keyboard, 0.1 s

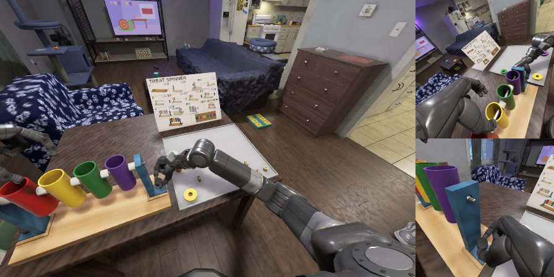R -165 495 309, -42 83 -38, -67 0 74, 13, tips 15 28 124, 15 65 125, 7 46 63, -10 43 56, -22 42 51. L -391 287 218, 24 97 -1, -23 5 -97, 60, tips 15 -9 125, 24 -84 126, 6 -85 126, -10 -40 66, -22 -39 60. Base. Head -21 37. Camera 579, 2 67 74, 100 -4 0

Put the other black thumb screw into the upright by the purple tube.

R> x13
